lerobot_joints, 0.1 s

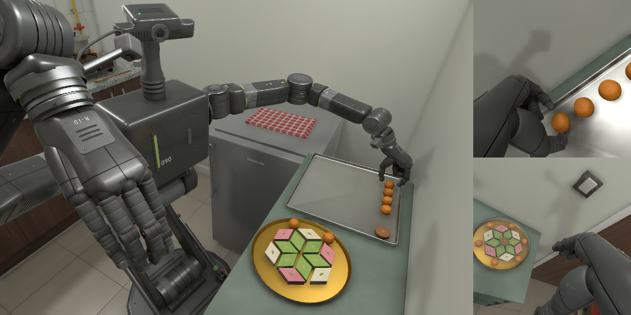R joints 120 55 -59 94 -94 113 -144, 424 -320 398, 0 0 -100, 100 0 0, 96, tips 15 -12 123, 21 106 124, 4 106 125, -13 107 122, -28 104 102. L joints 96 66 -99 71 81 -49 21, 582 516 38, 0 0 -100, -98 -19 0, 24, tips 15 -19 125, 15 -74 125, 6 -43 74, -10 -40 66, -21 -39 59. Torso joints 278. Base. Camera 669 -420 655, -53 63 -57, 76 66 2
{"right_j1.pos": 120.5, "right_j2.pos": 55.4, "right_j3.pos": -59.5, "right_j4.pos": 93.7, "right_j5.pos": -94.5, "right_j6.pos": 112.9, "right_j7.pos": -144.1, "right_grip.pos": 100, "right_thumb_x.pos": 14.9, "right_thumb_y.pos": -12.0, "right_thumb_z.pos": 123.1, "right_index_x.pos": 21.1, "right_index_y.pos": 105.6, "right_index_z.pos": 124.2, "right_middle_x.pos": 3.9, "right_middle_y.pos": 106.3, "right_middle_z.pos": 125.3, "right_ring_x.pos": -12.6, "right_ring_y.pos": 106.7, "right_ring_z.pos": 121.6, "right_little_x.pos": -28.2, "right_little_y.pos": 104.3, "right_little_z.pos": 102.2, "left_j1.pos": 96.1, "left_j2.pos": 66.3, "left_j3.pos": -98.9, "left_j4.pos": 71.2, "left_j5.pos": 81.1, "left_j6.pos": -49.4, "left_j7.pos": 20.6, "left_grip.pos": 25, "left_thumb_x.pos": 14.7, "left_thumb_y.pos": -19.4, "left_thumb_z.pos": 124.6, "left_index_x.pos": 15.1, "left_index_y.pos": -73.9, "left_index_z.pos": 125.5, "left_middle_x.pos": 6.4, "left_middle_y.pos": -43.2, "left_middle_z.pos": 73.9, "left_ring_x.pos": -9.7, "left_ring_y.pos": -39.9, "left_ring_z.pos": 65.9, "left_little_x.pos": -21.1, "left_little_y.pos": -39.1, "left_little_z.pos": 59.3, "t1.pos": 278.0, "forward.pos": 0.0, "left.pos": 0.0, "turn_left.pos": 0.0}

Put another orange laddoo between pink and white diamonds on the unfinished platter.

{"right_j1.pos": 120.5, "right_j2.pos": 55.4, "right_j3.pos": -59.5, "right_j4.pos": 93.7, "right_j5.pos": -94.5, "right_j6.pos": 112.9, "right_j7.pos": -144.1, "right_grip.pos": 100, "right_thumb_x.pos": 14.9, "right_thumb_y.pos": -12.0, "right_thumb_z.pos": 123.1, "right_index_x.pos": 21.1, "right_index_y.pos": 105.6, "right_index_z.pos": 124.3, "right_middle_x.pos": 3.9, "right_middle_y.pos": 106.3, "right_middle_z.pos": 125.3, "right_ring_x.pos": -12.6, "right_ring_y.pos": 106.7, "right_ring_z.pos": 121.6, "right_little_x.pos": -28.2, "right_little_y.pos": 104.3, "right_little_z.pos": 102.2, "left_j1.pos": 94.7, "left_j2.pos": 66.2, "left_j3.pos": -99.0, "left_j4.pos": 71.1, "left_j5.pos": 80.7, "left_j6.pos": -48.0, "left_j7.pos": 21.0, "left_grip.pos": 18, "left_thumb_x.pos": 14.8, "left_thumb_y.pos": -25.4, "left_thumb_z.pos": 124.6, "left_index_x.pos": 15.1, "left_index_y.pos": -68.9, "left_index_z.pos": 125.5, "left_middle_x.pos": 6.4, "left_middle_y.pos": -43.3, "left_middle_z.pos": 73.8, "left_ring_x.pos": -9.7, "left_ring_y.pos": -39.9, "left_ring_z.pos": 65.6, "left_little_x.pos": -21.3, "left_little_y.pos": -39.5, "left_little_z.pos": 59.0, "t1.pos": 278.0, "forward.pos": 0.0, "left.pos": 0.0, "turn_left.pos": 0.0}
